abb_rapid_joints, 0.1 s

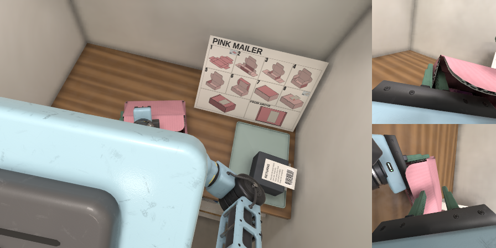R joints 54 20 -59 114 17 -93 -33, 485 -53 192, 67 10 -74, 73 11 68, 41. L joints 25 2 -52 83 -72 -58 88, 531 30 114, 99 13 -1, 13 -99 2, 9. Torso joints 519. Base. Camera 117 -156 915, 44 -4 -90, 5 -100 6
T_ROB_R: MoveAbsJ [53.9,20.4,-59.2,114.2,17.3,-93.4,-33.4], vmax, fine, tool0;
T_ROB_R: g_MoveTo 41.1;
T_ROB_L: MoveAbsJ [25.3,1.7,-52.0,82.7,-72.1,-58.4,87.5], vmax, fine, tool0;
T_ROB_L: g_MoveTo 8.5;
Set_torso [519.0];
Set_base [0.0,0.0,0.0];

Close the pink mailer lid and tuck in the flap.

T_ROB_R: MoveAbsJ [53.7,20.4,-59.3,113.8,17.1,-92.9,-33.3], vmax, fine, tool0;
T_ROB_R: g_MoveTo 41.3;
T_ROB_L: MoveAbsJ [22.6,2.1,-52.8,86.3,-72.8,-59.9,86.0], vmax, fine, tool0;
T_ROB_L: g_MoveTo 9.2;
